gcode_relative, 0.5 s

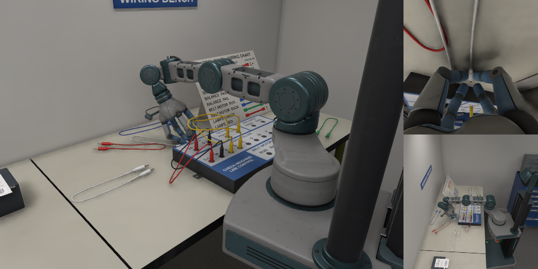R 547 -211 844, -47 -17 -87, -32 -88 35, 22, tips 0 -20 157, 20 0 157, 0 21 157, -21 0 157. Base. Camera -93 601 1317, 53 -75 -41, -82 -58 0

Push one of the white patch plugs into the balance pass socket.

G91 G1 X0.0 Y0.0 Z0.0 A0.0 B0.0 C0.0 S14.1
M100 (thumb) 0.0 4.3 0.3
M100 (index) -2.4 0.0 0.3
M100 (middle) 0.0 -5.4 -0.1
M100 (ring) 5.3 0.0 -0.1
